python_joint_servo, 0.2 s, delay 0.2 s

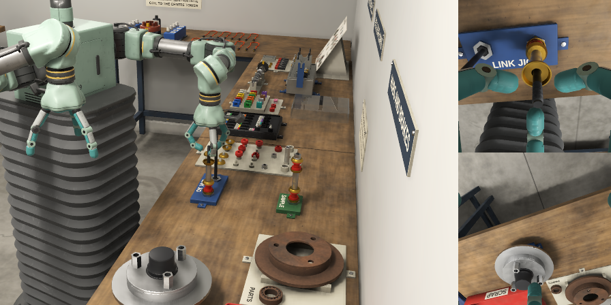R joints 109 69 -83 116 -126 139 120, 383 -369 284, 0 0 -100, 55 84 0, 142, tips 0 -82 147, 71 41 147, -71 41 147. L joints 88 17 -85 89 -130 115 -14, 519 39 145, 0 0 -100, 67 -74 0, 38, tips 0 29 132, 23 -12 131, -24 -13 131. Torso joints 406. Base. Camera 1246 -1190 776, -43 81 -40, 87 49 3
right.servo_j([1.899, 1.213, -1.454, 2.029, -2.202, 2.423, 2.091])
right.gripper.move(0.142)
right.move_thumb(0.000, -0.082, 0.147)
right.move_index(0.071, 0.041, 0.147)
right.move_middle(-0.071, 0.041, 0.147)
left.servo_j([1.541, 0.296, -1.488, 1.553, -2.277, 2.013, -0.251])
left.gripper.move(0.038)
left.move_thumb(0.000, 0.029, 0.132)
left.move_index(0.023, -0.012, 0.131)
left.move_middle(-0.024, -0.013, 0.131)
torso.move(0.406)
base.move(0.000, 0.000, 0.000)

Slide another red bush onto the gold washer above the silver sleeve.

right.servo_j([1.898, 1.210, -1.453, 2.030, -2.202, 2.422, 2.096])
left.servo_j([1.640, 0.465, -1.464, 1.629, -2.216, 2.099, -0.334])
left.gripper.move(0.040)
left.move_thumb(0.000, 0.029, 0.133)
left.move_index(0.025, -0.014, 0.132)
left.move_middle(-0.024, -0.013, 0.132)
